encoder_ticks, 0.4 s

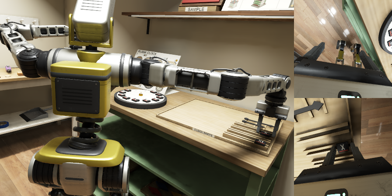R joints 88 125 -90 71 -88 89 -16, 51 -722 43, 0 0 -100, -62 -79 0, 47. L joints 114 47 -92 117 -68 97 -109, 360 162 171, 0 0 -100, 0 -100 0, 110. Torso joints 347. Base. Camera -744 -204 388, 96 -2 -29, 1 -100 8
3047,3468,1026,2858,1042,3058,1870,47,3345,2582,1006,3377,1273,3148,808,110,347,0,0,2048

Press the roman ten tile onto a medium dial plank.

3048,3469,1024,2858,1043,3056,1870,0,3345,2582,1005,3377,1273,3148,808,110,347,0,0,2048
